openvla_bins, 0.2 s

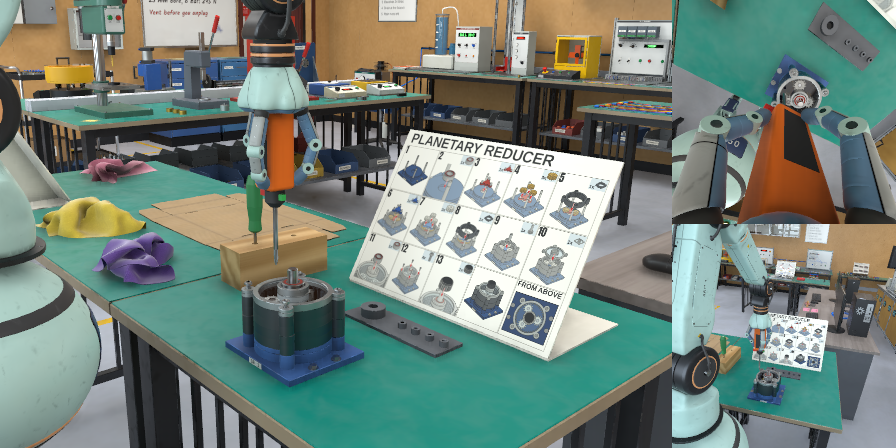R -85 -68 978, -1 96 27, 65 21 -73, 40, tips 0 -24 145, 24 17 146, -27 12 145. Base. Camera 452, 0 -96 -27

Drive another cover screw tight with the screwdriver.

109 132 113 128 137 131 44 128 128 128 128 127 128 128 128 128 128 128 128
